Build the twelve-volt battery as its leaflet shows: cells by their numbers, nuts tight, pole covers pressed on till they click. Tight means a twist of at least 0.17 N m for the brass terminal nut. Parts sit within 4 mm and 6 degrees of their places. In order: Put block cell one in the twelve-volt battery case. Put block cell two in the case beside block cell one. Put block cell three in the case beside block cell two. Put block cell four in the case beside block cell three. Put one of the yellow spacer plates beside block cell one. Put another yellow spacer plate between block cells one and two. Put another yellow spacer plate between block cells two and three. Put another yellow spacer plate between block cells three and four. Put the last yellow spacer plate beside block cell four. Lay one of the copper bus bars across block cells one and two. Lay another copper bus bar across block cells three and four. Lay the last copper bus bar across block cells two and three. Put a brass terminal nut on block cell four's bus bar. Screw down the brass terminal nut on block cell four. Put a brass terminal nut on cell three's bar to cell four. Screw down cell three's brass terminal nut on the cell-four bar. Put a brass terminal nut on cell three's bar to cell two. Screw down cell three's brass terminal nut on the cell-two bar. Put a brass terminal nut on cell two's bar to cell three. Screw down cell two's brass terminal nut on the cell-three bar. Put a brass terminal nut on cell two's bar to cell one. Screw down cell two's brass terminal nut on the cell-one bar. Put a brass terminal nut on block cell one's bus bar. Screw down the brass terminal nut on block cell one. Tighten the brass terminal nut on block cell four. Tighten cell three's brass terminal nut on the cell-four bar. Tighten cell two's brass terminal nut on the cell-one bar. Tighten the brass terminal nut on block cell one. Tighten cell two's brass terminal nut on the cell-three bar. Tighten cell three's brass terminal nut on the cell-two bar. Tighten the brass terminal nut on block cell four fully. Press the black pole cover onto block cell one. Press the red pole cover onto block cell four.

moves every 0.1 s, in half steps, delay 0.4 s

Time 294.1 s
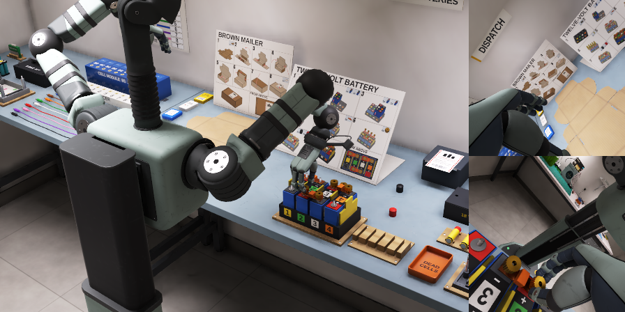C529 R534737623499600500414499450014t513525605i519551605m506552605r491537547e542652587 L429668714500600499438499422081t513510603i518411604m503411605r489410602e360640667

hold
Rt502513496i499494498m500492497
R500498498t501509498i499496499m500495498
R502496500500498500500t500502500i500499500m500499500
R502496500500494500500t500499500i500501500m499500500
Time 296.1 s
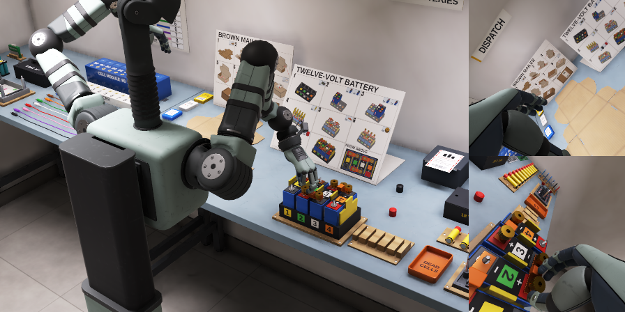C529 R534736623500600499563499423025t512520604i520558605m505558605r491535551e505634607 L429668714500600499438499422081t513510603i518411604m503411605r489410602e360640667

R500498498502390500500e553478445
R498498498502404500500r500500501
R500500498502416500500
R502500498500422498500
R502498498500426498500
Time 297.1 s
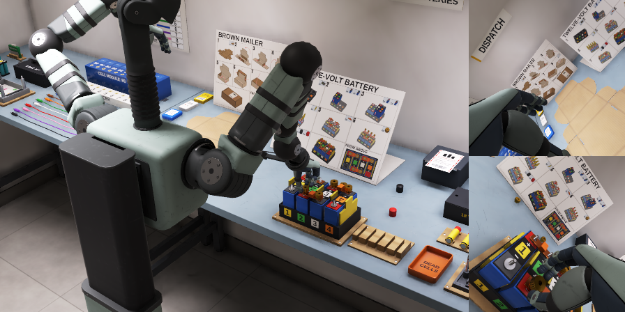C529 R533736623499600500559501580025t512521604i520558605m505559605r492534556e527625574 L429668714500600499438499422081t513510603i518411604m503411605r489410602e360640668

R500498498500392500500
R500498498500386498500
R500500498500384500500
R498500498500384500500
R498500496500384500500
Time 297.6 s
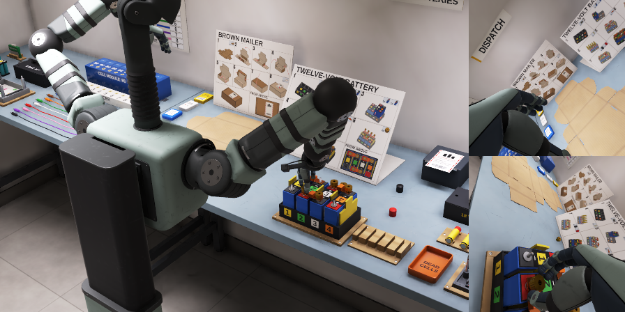C529 R534736623499600500471500596025t512521604i520558605m505559605r492534556e543637550 L429668714500600499438499422081t513510603i518411604m503411605r489410602e360640668

R498498496500384500500
R498498498500384500500
R498498498500384500500
R498500498498386500500
R498500498500386500500
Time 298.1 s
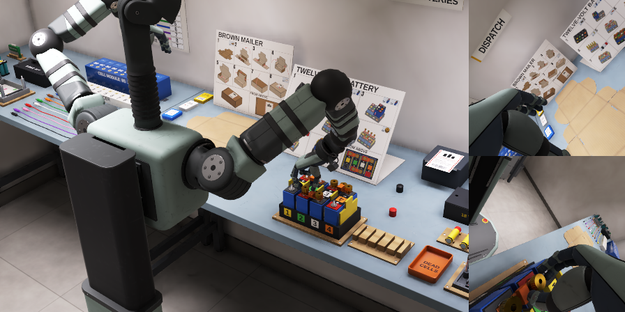C529 R534736622499600500402499520025t512521604i520558605m505559605r492534556e540638573 L429668714500600499438499422081t513510603i518411604m503411605r489410602e360640667

R498500498500384500500e374510616
R498498496500410500500
R498498496500456500500
hold
R504500496
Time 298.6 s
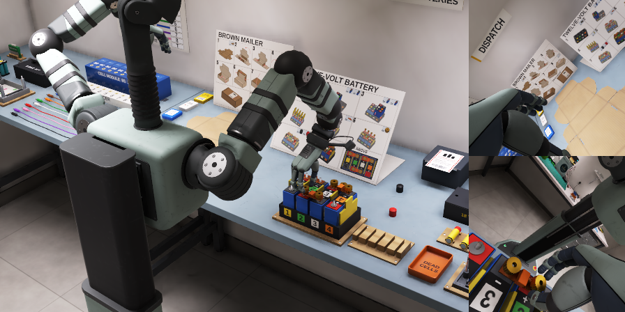C529 R534736623499600500428499431025t512521604i520558605m505559605r492534556e524638598 L429668714500600499438499422081t513510603i518411604m503411605r489410602e360640667

hold
R500500498500504498500t500503500i500497500m500497500
R498502498500506498500t500504500i500495500m500496500
R500502496500518500500t500504500
R502502496500536500500t500504500i500496500m500496500
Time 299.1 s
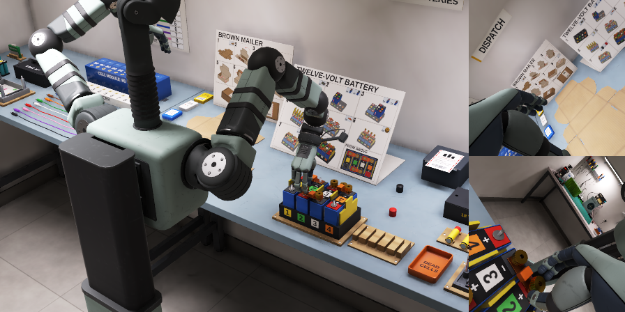C529 R534736622499600499452499412025t512521604i520558605m505559605r492534556e509640609 L429668714500600499438499422081t513510603i518411604m503411605r489410602e360640667

R502500496500562500500m500496500
R502500496502590500500t501507498i499496499m500497499r500500499
R500500496502608500500t503515495i498492497m500494497r500500497
R500498496502612500500t503519493i498491497m500492496
R498498498500612502500t502516494m500491496
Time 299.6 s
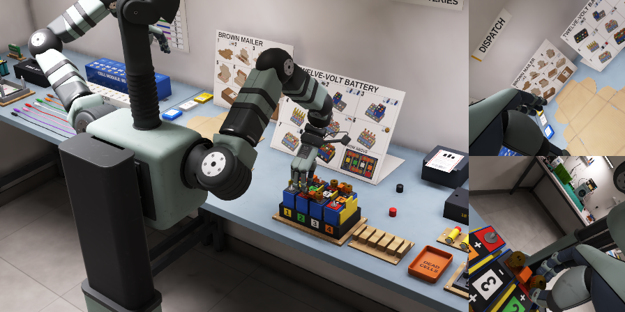C529 R534737623500600499435499424017t512524604i520553605m505554605r492534556e514640606 L428668714500600499438499422081t513510603i518411604m503411605r489410602e360640667

R498498498500614502500t502519493i499490496m500489495r500500498
R498498498500614500500t502517494i499490497m500489496r500500498
R498498500500612500500r500500498
R500498500500612500500t503516494i498492497m499490496r500500498
R500498500502612500500t503515495i498493498r500500498
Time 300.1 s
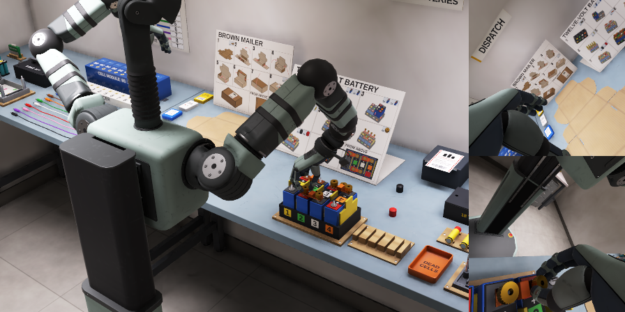C529 R534737622499600499403499523013t512527603i520552605m505554605r492534553e538637576 L429668714500600499438499422081t513510603i518411604m503411605r489410602e360640667

R500498500502614500500t502514496i499494498m499491497r500500498
R502498500500614500500i499493498r500500498
R502498500500606500500t502515495i499492497m500491496r500501498
R502498500500592498500t502516494
R502498500500582498500t501512496i499493498m500491496
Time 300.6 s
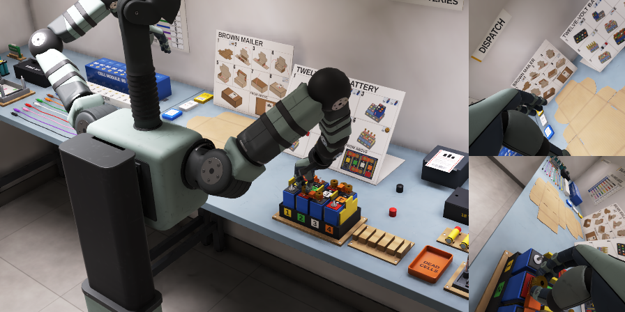C529 R533737622498600500472499596013t513527604i520551605m505554605r492534549e540633556 L429668714500600499438499422081t513510603i518411604m503411605r489410602e360640668

R502498500502578500500t501509497i499495498m499493497r499501499
R502498498502574500500m499494498
R502498498500572500500i499496499
R502498498500576500500t500511497i499495499r500501500
R502498498502584500500t500512496m500493497
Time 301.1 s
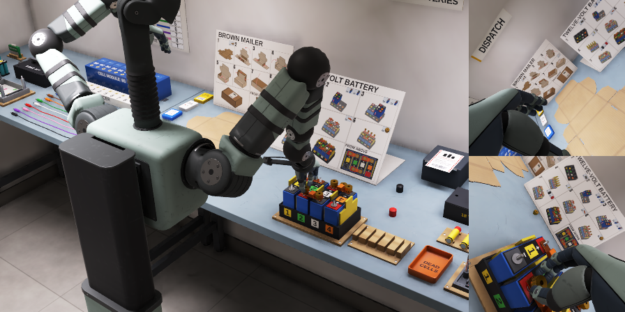C529 R533737623499600500554501584013t513526604i520551605m506554605r492535547e526624574 L428668714500600499438499422081t513510603i518411604m503411605r489410602e360640668

R504498496502592500500i499493498m500492497e431518561
R504498496500600500500i499494498e483524538
R504498496500610500500e507530532
R503498494502614500500
R501498494502614500500
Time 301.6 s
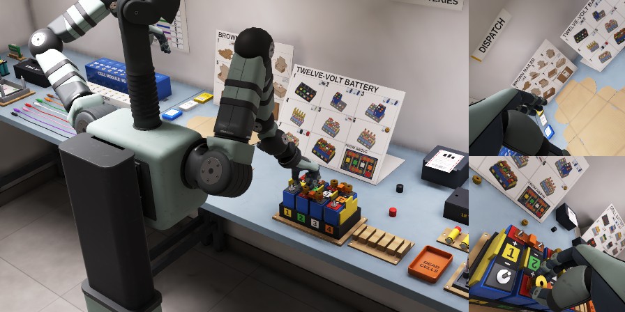C529 R534737623500600499596500527013t513526604i520551605m505554605r491536547e500624598 L428668714500600499438499422081t513510603i518411604m503411605r489410602e360640667

R501498494500614500500t502515496
R501498494500612500500t502517495i498494498m499492496
R499498494500612502500
R499498494500614502500t502514496i499495499m500493497
R499498494500614502500t501509497i499497499m500494498
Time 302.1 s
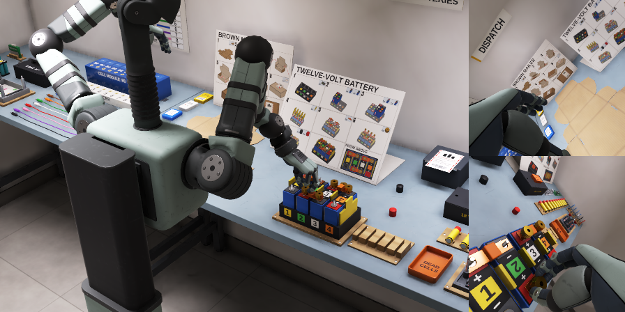C529 R534737623500600500572500430013t512526604i520550605m505553605r491536547e504633606 L428668714500600499438499422081t513510603i518411604m503411605r489410602e360640667

R497498494500612502500
R498498496500612502500t501508498m500494498
R498498496500612500500m500495498
R498498496500612500500m500494498
R498498496500608500500
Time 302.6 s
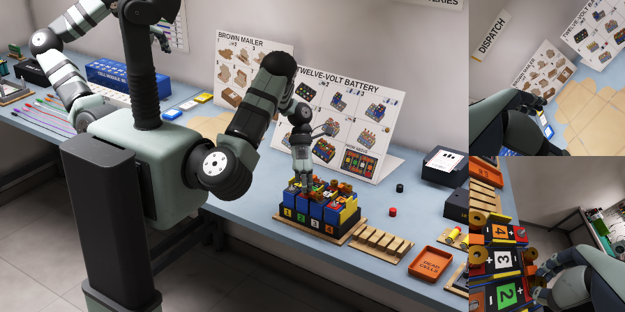C529 R535737623500600499485499401013t512526604i520551605m505554605r491536547e516641606 L429668714500600499438499422081t513510603i518411604m503411605r489410602e360640667

R500498496500570500500
R500496498500528500500
Rt502509498i500496499m500493497
R498498500t502507498i500497499m500494497
Rt501506499m500495498
